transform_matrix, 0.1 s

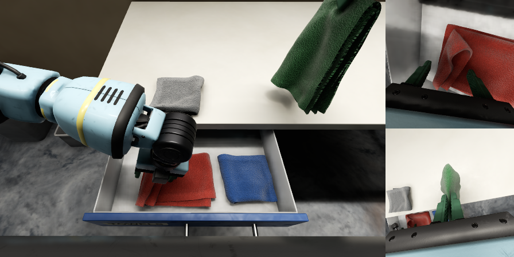R 580 -276 1063, 37 1 -93, 1 -100 0, 8. L 384 102 726, 0 34 -94, -1 -94 -34, 78. Base. Head 0 56. Camera 214 0 1201, 56 0 -83, 0 -100 0
right matrix: 0.931 0.007 0.366 0.580 0.006 -1.000 0.005 -0.276 0.366 -0.003 -0.931 1.063; gripper: 0.008
left matrix: 1.000 -0.013 0.001 0.384 -0.012 -0.940 0.342 0.102 -0.003 -0.342 -0.940 0.726; gripper: 0.078
base: 0.000 0.000 0.000
head: 0.001 0.976

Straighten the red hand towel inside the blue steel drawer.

right matrix: 0.931 0.007 0.366 0.580 0.006 -1.000 0.005 -0.276 0.366 -0.003 -0.931 1.064; gripper: 0.004
left matrix: 1.000 -0.013 0.002 0.383 -0.013 -0.940 0.340 0.102 -0.002 -0.340 -0.940 0.717
head: 0.003 0.977
